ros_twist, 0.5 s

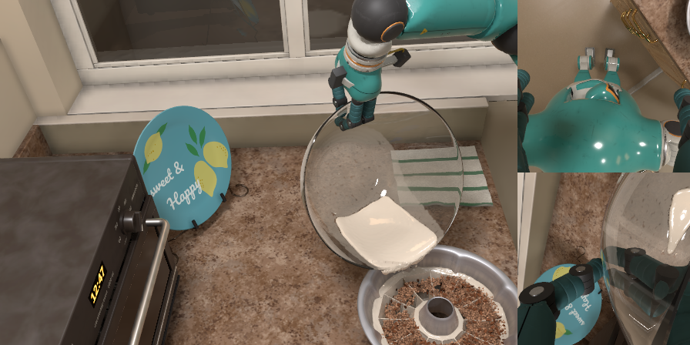R 360 -626 1219, -10 -38 -92, 25 89 -39, 0, tips 0 -6 144, 12 9 146, -12 8 146. L 304 -25 1296, 0 0 -100, 0 -100 0, 126, tips 0 75 145, 12 -74 147, -12 -74 147. Camera 905 -98 1778, -42 -62 -66, -76 64 -11

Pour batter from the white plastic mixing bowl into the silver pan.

right_twist: {linear: {x: -0.087, y: -0.060, z: -0.059}, angular: {x: 0.55, y: -0.20, z: -0.28}}
right_gripper: {position: 0.000}
right_thumb: {thumb_x: 0.000, thumb_y: 0.000, thumb_z: 0.000}
right_index: {index_x: 0.000, index_y: 0.000, index_z: 0.000}
right_middle: {middle_x: 0.000, middle_y: 0.000, middle_z: 0.000}
left_twist: {linear: {x: 0.000, y: 0.000, z: 0.000}, angular: {x: 0.00, y: 0.00, z: 0.00}}
left_gripper: {position: 0.126}
left_thumb: {thumb_x: 0.000, thumb_y: 0.000, thumb_z: 0.000}
left_index: {index_x: 0.000, index_y: 0.000, index_z: 0.000}
left_middle: {middle_x: 0.000, middle_y: 0.000, middle_z: 0.000}
